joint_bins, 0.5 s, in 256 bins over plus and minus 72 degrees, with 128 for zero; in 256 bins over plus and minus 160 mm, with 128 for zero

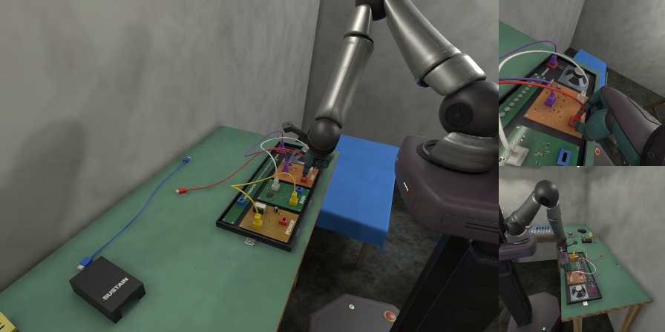R joints 47 59 40 130 73 -72 6, 359 -171 55, 19 -8 -98, -24 -97 3, 2, tips 16 35 124, 17 59 125, 7 44 66, -10 42 59, -22 41 54. Torso joints 799. Base. Camera 362 635 557, 19 -82 -53, -97 -25 4

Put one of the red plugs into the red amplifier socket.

128 129 127 127 126 130 127 0 129 136 123 130 120 122 128 129 127 128 129 125 128 129 126 128 128 128 128
